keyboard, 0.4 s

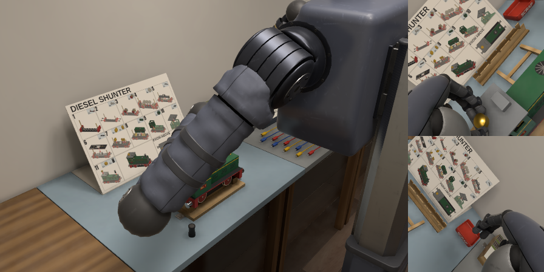R 183 442 1260, 0 100 0, -93 0 37, 78, tips 15 0 124, 24 93 126, 7 93 126, -10 40 66, -21 39 59. L -40 607 950, 0 100 1, 51 1 -86, 17, tips 15 -30 124, 24 -61 126, 6 -62 125, -10 -40 66, -21 -39 60. Base. Camera 774, 0 48 88, 100 0 0

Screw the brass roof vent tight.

L> e3 x17 thumb 2 -10 -3 index -1 4 -2 middle 0 2 -2 ring 0 0 -3 little 0 0 -3
